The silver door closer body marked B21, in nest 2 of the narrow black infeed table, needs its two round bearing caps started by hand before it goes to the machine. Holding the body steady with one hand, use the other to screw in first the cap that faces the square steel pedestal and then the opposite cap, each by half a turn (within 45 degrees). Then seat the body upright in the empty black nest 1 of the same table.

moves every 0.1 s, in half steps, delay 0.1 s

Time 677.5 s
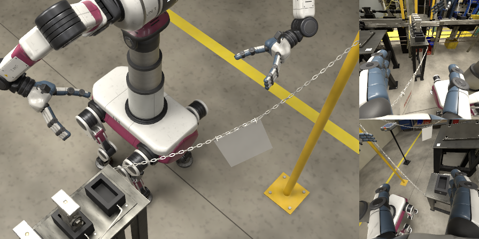C556 R428814467584549476465514407126t500425645i523574647m500574647r477574647e431726474 L571824525425530442440505580126t500576645i523426647m500426647r477426647e599750613

hold
Li500498499r500498499
Li500490495r500490495
Li500486493r500486493
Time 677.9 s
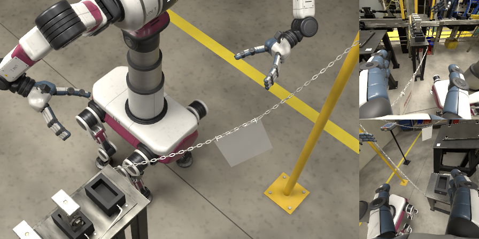C556 R428814467584549476465514407126t500425645i523574647m500574647r477574647e431726474 L571824525425530442440505580126t500576645i523424646m500426647r477424646e599750613

Li500480489r500480489
R500500500 Li500484491r500484491
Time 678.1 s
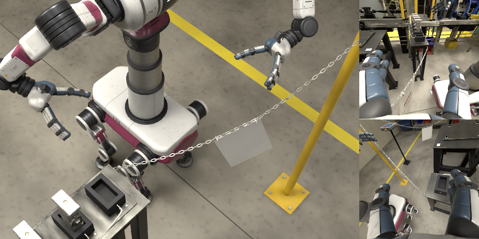C556 R428814467584549476465514407126t500425645i523574647m500574647r477574647e431726474 L571824525425530442440505580126t500576645i523413640m500426647r477413640e599750613

Li500487491r500487491
Li500491492r500491492
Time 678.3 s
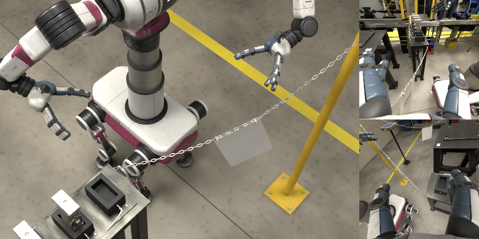C556 R428814467584549476465514407126t500425645i523574647m500574647r477574647e431726474 L571824525425530442440505580126t500576645i523403634m500426647r477403634e599750613

hold
Rt500501500i500499500m500499500r500499500 Lt500499500m500501500
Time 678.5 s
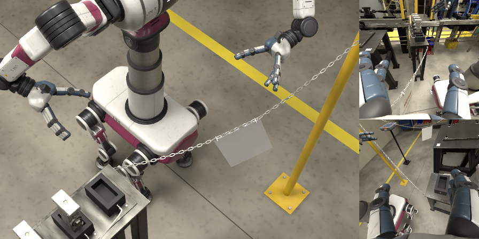C556 R428814467584549476465514407126t500425645i523574647m500574647r477574647e431726474 L571824525425530442440505580126t500576645i523399630m500426647r477399630e599750613

R499500497t500509500i500491500m500491500r500491500 Lt500491500m500509500
R498502495t500512500i500488500m500488500r500488500 Lt500488500m500512500
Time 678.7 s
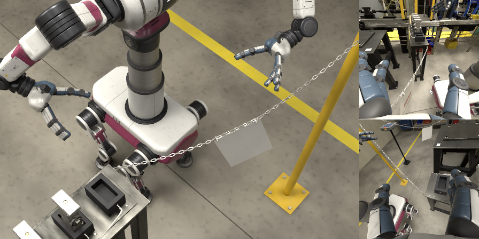C556 R428814467584549476465514407122t500429646i523569647m500569647r477569647e431726474 L571824525425530442440505580123t500571645i523398629m500431647r477398629e599750613

R494508482499502502500t500511500i500489500m500489500r500489500 Lt500489500i500499500m500511500r500499500
R488514467497506501500t500509499i500490499m500490499r500490499 Lt500491499m500511499
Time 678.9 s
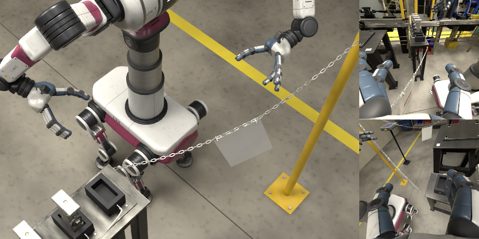C556 R427815465583549474464513408108t500436646i523561647m500561647r477561647e431726473 L571824525425530442440505580109t500564645i523397628m500438647r477397628e599750613

R481522447497508503500t500507499i500489499m500489499r500489499 Lt500492500m500511500
R474530431496512505500t500506500i500489500m500489500r500489500 Lt500493500m500511500
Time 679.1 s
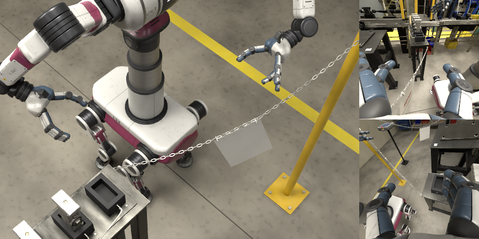C556 R426817460583549472462512408100t500439645i523556647m500556647r477556647e430728472 L571824525425530442440505580100t500561645i523397628m500443647r477397628e599750613

R472532421497514507500t500506500i500488500m500488500r500488500 Lt500494500m500512500
R469532418496516509500t500507500i500487500m500487500r500487500 Lt500493500m500512500
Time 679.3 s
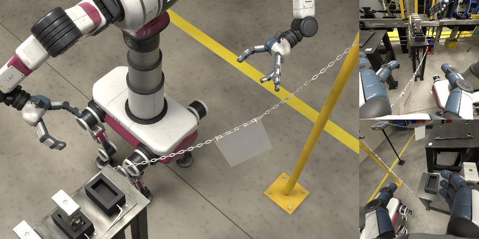C556 R423820452580551468457511410091t500442645i523550647m500550647r477550647e428731470 L571824525425530442440505580090t500558646i523397629m500450647r477397629e599750613

R470532416496520509500t500508500 Lt500493499m500512500
R470534416497522512500t500509500i500495500m500495500r500495500 Lt500492499m500512500
